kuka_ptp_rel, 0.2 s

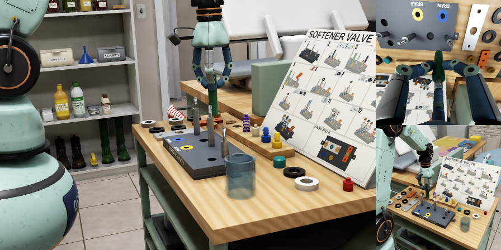R joints -17 13 109 -2 51 -52, 416 125 155, 1 0 -100, 34 94 1, 15, tips 0 -15 145, 14 8 145, -13 8 145. Torso joints 286. Base. Camera 174 -890 340, 16 95 -26, 98 -19 -5

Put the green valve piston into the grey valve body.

PTP_REL {A1 2.10, A2 -2.70, A3 6.06, A4 0.61, A5 -3.85, A6 -0.33}
GRIP(0.7)
SET_middle({middle_x -0.2, middle_y -1.0, middle_z 0.5})
